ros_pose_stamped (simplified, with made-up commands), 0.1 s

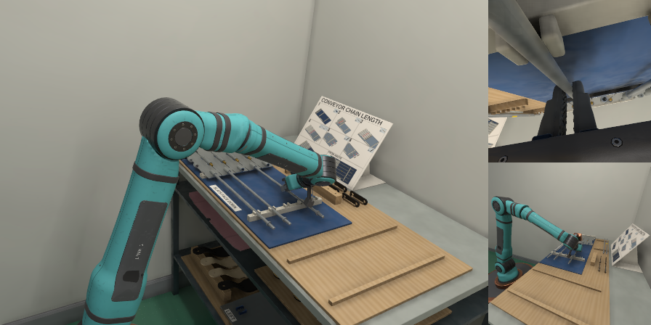R 621 469 51, -30 71 -64, -92 -39 0, 9. Camera 266 -774 705, 14 90 -40, 99 -13 7
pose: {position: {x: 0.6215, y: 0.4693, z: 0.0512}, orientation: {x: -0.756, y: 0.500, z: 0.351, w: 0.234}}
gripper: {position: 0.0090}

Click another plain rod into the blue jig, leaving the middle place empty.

pose: {position: {x: 0.6164, y: 0.4817, z: 0.0504}, orientation: {x: -0.754, y: 0.500, z: 0.354, w: 0.236}}
gripper: {position: 0.0000}
